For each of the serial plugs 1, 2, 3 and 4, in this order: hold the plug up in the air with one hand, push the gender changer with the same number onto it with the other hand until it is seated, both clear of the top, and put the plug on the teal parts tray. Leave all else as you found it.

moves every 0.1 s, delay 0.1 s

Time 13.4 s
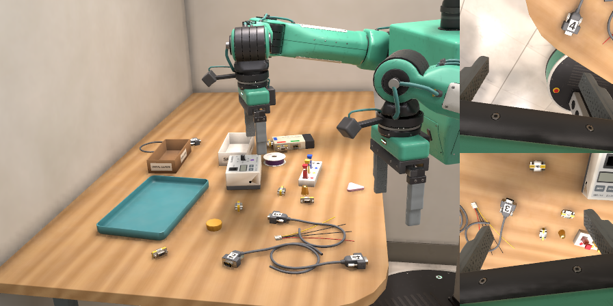C521 R507599518500600501483499598110e521554613 L564601443500600500482500598110e644568406

B541500568
B537500562
B533500555
B529500548
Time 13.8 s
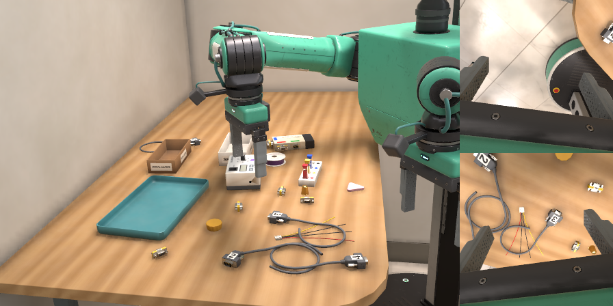C521 R503599489500600501464499593110e498554585 L573601427500600499463500593110e660568406

B524500539
B519500530
B513499521
B507499512
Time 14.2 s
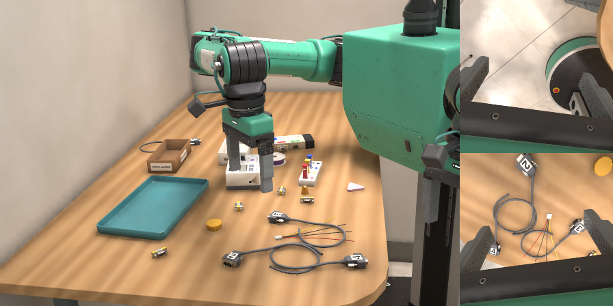C521 R503599473500600501454499589110e487554565 L580601418500600499454500589110e669568407

hold
hold
hold
L500499501
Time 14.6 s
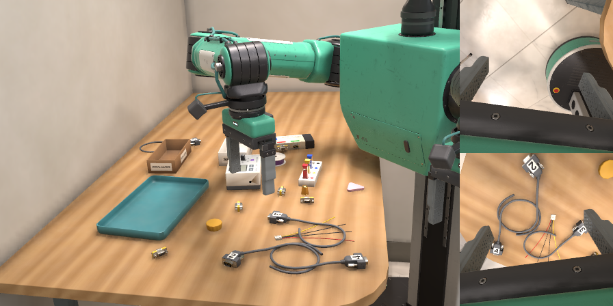C521 R503599471500600501453499588110e485554562 L581601418500600499452501588110e671568407

hold
hold
hold
R498500512499494500460 L497499510500505501460
R495501525499488501460 L492500520500512502460
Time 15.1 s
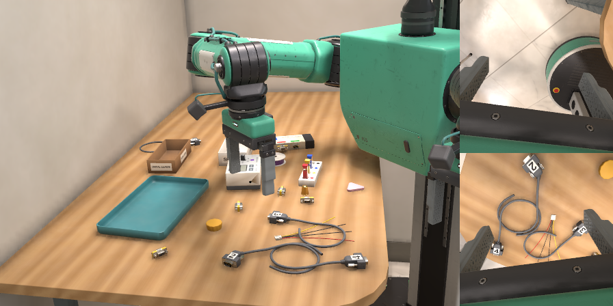C521 R503599471500600501453499588110e485554562 L581601418500600499452501588110e671568407

R491502542498480502460 L485501535499520503460
R489502553498475502472 L481501544499526504465
R488503558498472502500e481507556 L479502549499529504500
R489503559499471502500e484507559 L478502550500530504500
